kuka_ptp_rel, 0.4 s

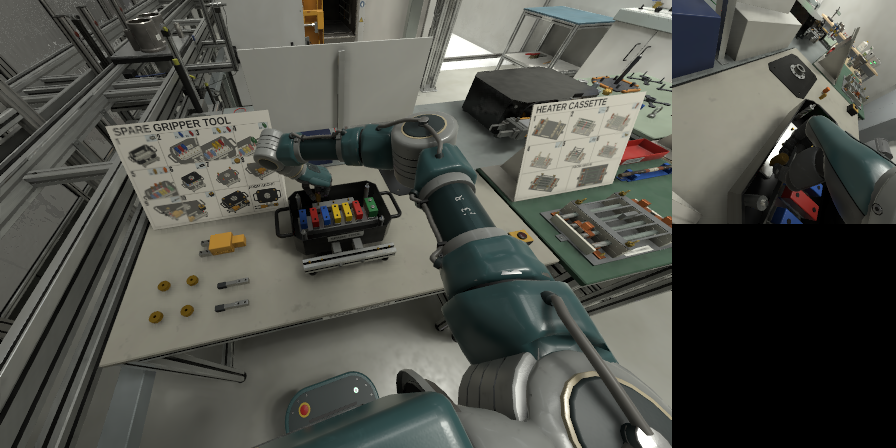R joints 90 18 -105 73 71 -102 139, 618 -114 928, 1 2 -100, 10 -99 -2, 4, tips 15 33 124, 16 60 125, 7 45 63, -10 42 56, -22 42 51. Torso joints 709. Base. Head -17 52. Camera 127 -24 1423, 59 -18 -79, -29 -96 0

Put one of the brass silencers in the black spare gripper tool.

PTP_REL {A1 -0.58, A2 -0.34, A3 -0.41, A4 0.15, A5 -0.74, A6 0.04, A7 0.88}
GRIP(0.0)
